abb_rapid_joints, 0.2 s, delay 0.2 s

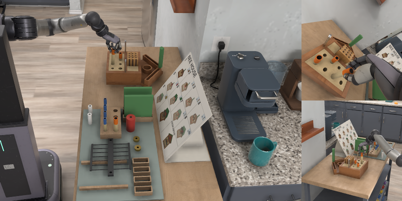R joints 61 10 -96 127 126 -85 -25, 157 -553 981, 5 2 -100, -21 -98 -3, 10, tips 13 28 104, 20 50 105, 5 50 105, -8 36 47. Torso joints 798. Base. Camera -1289 -402 1897, 74 -19 -65, -19 -98 6
MoveAbsJ [61.1,9.9,-96.5,126.8,126.0,-84.8,-24.7], vmax, fine, tool0;
g_MoveTo 9.9;
Set_thumb [12.9,27.5,103.9];
Set_index [20.3,49.8,105.0];
Set_middle [5.3,50.3,104.7];
Set_ring [-8.3,35.7,46.6];
Set_torso [798.2];
Set_base [0.0,0.0,0.0];

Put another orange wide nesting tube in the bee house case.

MoveAbsJ [58.5,5.3,-97.7,128.3,125.4,-81.1,-22.2], vmax, fine, tool0;
g_MoveTo 0.0;
Set_thumb [14.4,37.5,100.8];
Set_index [19.0,44.7,103.3];
Set_middle [5.1,45.5,102.8];
Set_ring [-8.3,35.8,46.5];
Set_torso [799.1];
Set_base [-0.2,-0.2,0.0];
